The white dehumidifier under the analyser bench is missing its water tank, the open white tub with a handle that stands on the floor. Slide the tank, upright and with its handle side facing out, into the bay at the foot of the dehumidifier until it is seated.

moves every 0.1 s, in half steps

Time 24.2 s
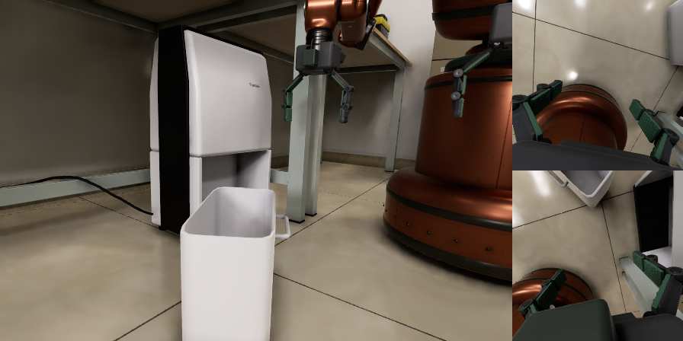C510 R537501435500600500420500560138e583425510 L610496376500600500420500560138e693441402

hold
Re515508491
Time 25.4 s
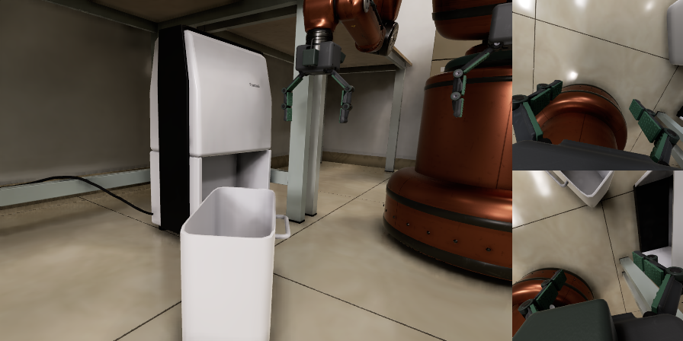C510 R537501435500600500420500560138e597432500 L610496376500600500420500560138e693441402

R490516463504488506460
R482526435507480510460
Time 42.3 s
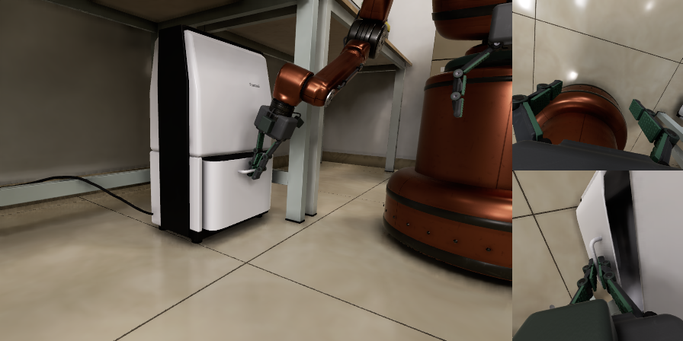C510 R500537455467592523426460553006e583436489 L610496376500600500420500560138e693441402

R454500535502500502500
R464500526
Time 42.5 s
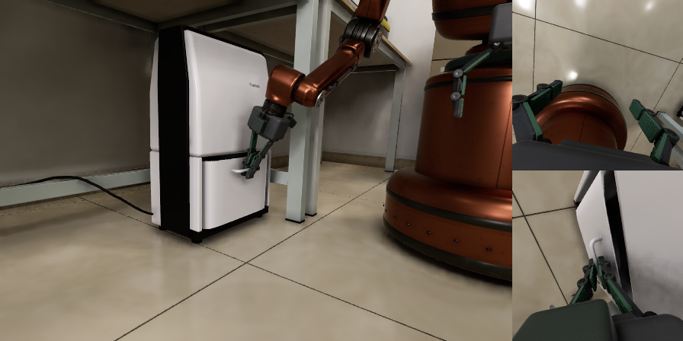C510 R496537459467591523426460553006e580436490 L610496376500600500420500560138e693441402

R475498518500500500500
R483498513
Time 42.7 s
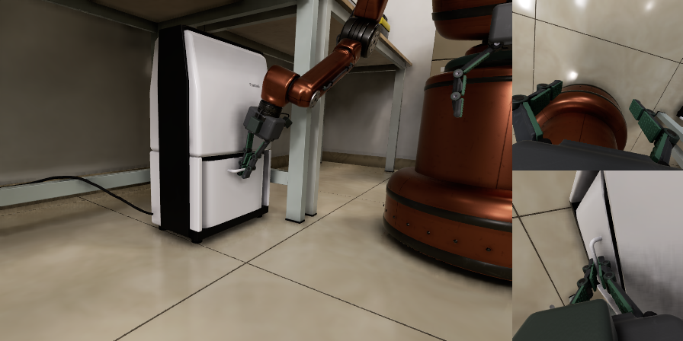C510 R494537460467592523426460553006e579435490 L610496376500600500420500560138e693441402

R487498509500500500500
hold
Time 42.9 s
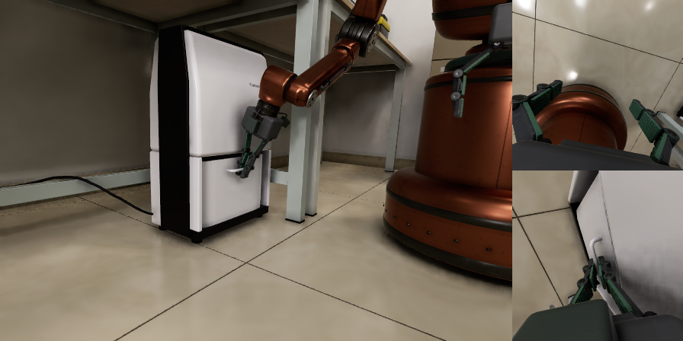C510 R493537461468592523425460554006e578435490 L610496376500600500420500560138e693441402

hold
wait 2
R494500506500500500523
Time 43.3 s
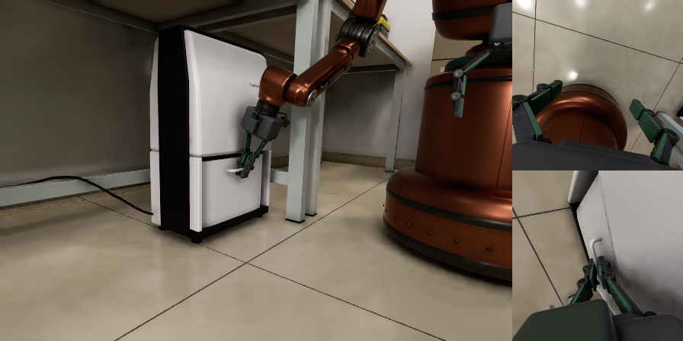C510 R493537461468592523425461554006e578435490 L610496376500600500420500560138e693441402

hold
hold
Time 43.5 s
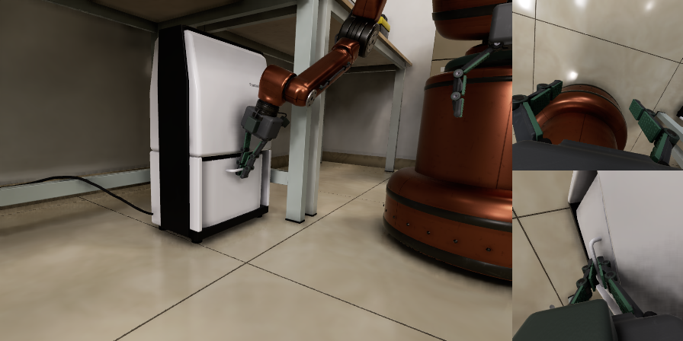C510 R493537461468592523425461554010e577435490 L610496376500600500420500560138e693441402

R496500504500500500500
hold
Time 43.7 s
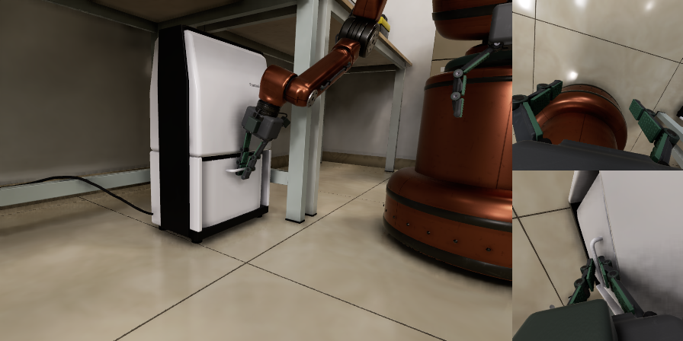C510 R493537460468592523425460554018e578435490 L610496376500600500420500560138e693441402

hold
hold
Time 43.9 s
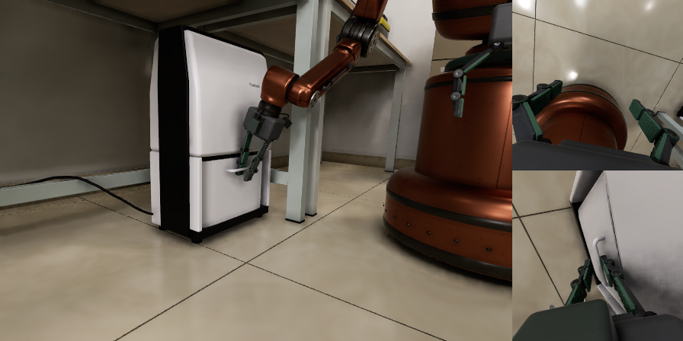C510 R494538460468592523426460554025e579435490 L610496376500600500420500560138e693441402

hold
R489494509
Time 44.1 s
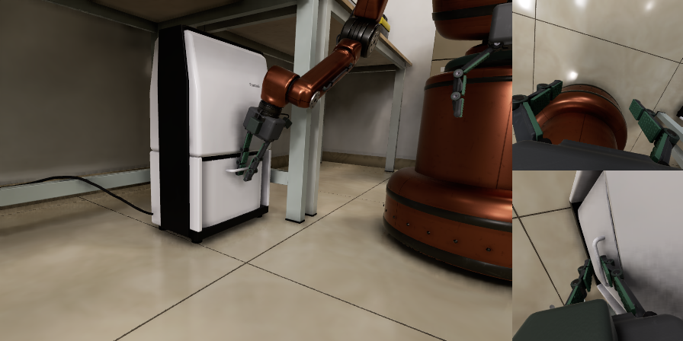C510 R494538460467592524426460554025e579435489 L610496376500600500420500560138e693441402

R494488504
R500476500
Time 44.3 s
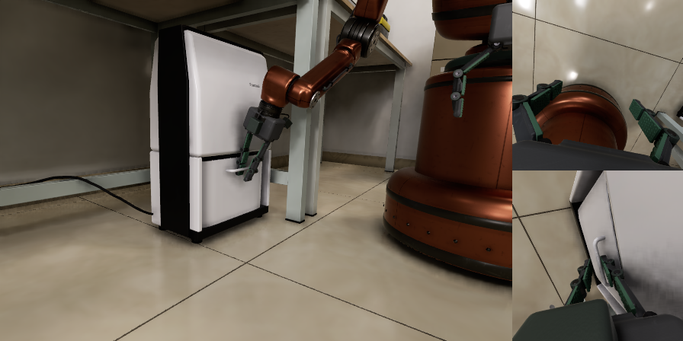C510 R494538460467592523426460554026e579435489 L610496376500600500420500560138e693441402

R504460496
R513438491
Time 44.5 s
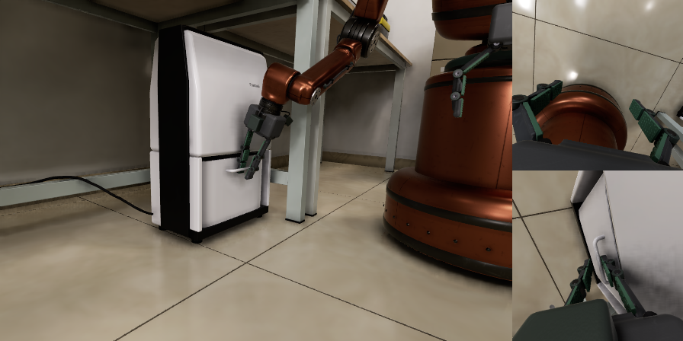C510 R495535459468592523425461554027e579435490 L610496376500600500420500560138e693441402

R523424483
R538418472
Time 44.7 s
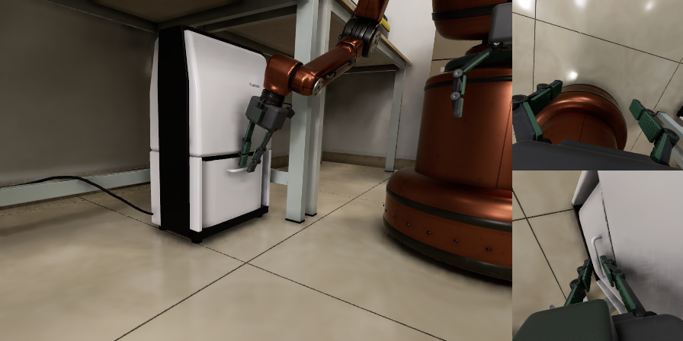C510 R496529458468592523425461554028e581434493 L610496376500600500420500560138e693441402

R555420459
R567434454
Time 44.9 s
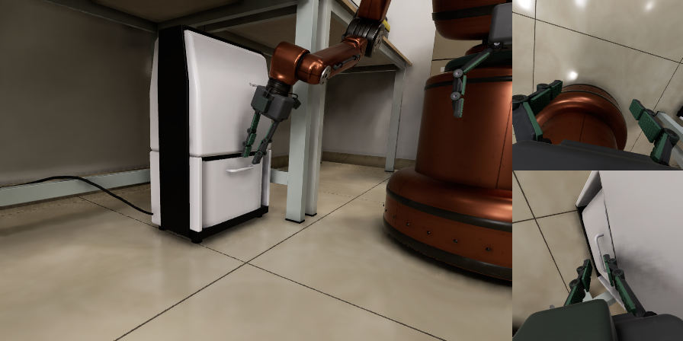C510 R500523455468592523425461554029e584434494 L610496376500600500420500560138e693441402

R569448452
R559466462
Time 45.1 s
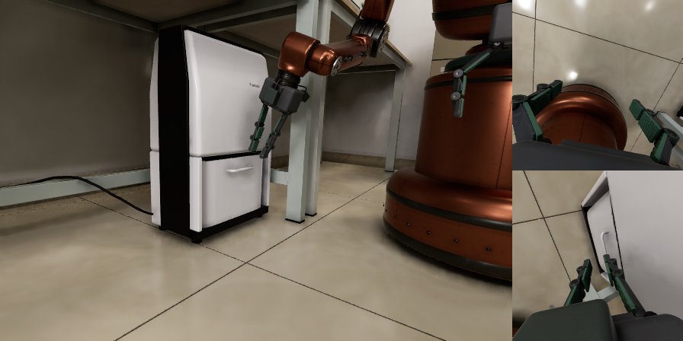C510 R506519451468592523425461554029e587434495 L610496376500600500420500560138e693441402

R538482474
hold
